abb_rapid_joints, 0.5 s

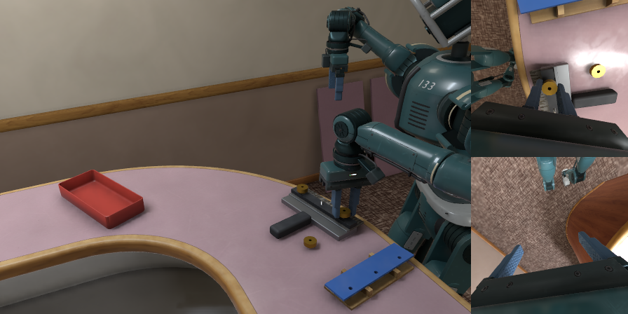R joints 127 52 -94 126 -56 97 -104, 304 -178 177, 0 0 -100, 0 100 0, 110. L joints 97 74 -89 125 -84 95 155, 356 298 49, 1 0 -100, 97 22 1, 28. Torso joints 474. Base. Camera 541 1084 590, 6 -89 -45, -100 -5 -5
T_ROB_R: MoveAbsJ [127.1,52.0,-93.6,126.4,-56.3,96.9,-104.2], vmax, fine, tool0;
T_ROB_R: g_MoveTo 110.0;
T_ROB_L: MoveAbsJ [96.9,73.9,-88.8,125.4,-84.1,95.0,154.6], vmax, fine, tool0;
T_ROB_L: g_MoveTo 28.1;
Set_torso [474.3];
Set_base [0.0,0.0,0.0];

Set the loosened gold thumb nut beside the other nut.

T_ROB_L: MoveAbsJ [96.7,73.9,-88.5,125.4,-84.1,95.1,156.9], vmax, fine, tool0;
T_ROB_L: g_MoveTo 40.2;
Set_base [-0.1,0.1,0.0];
